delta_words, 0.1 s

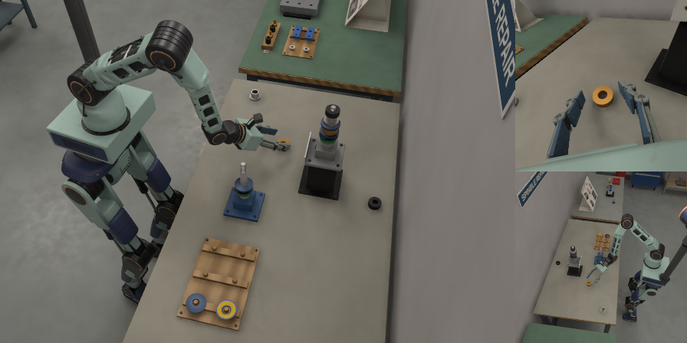R 71 1148 1097, 71 57 42, 52 -1 -85, 72. Base. Camera 2061, 0 77 64, 100 0 0

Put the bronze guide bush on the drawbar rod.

R right 10 down 18 away 7 close 4 B500500500
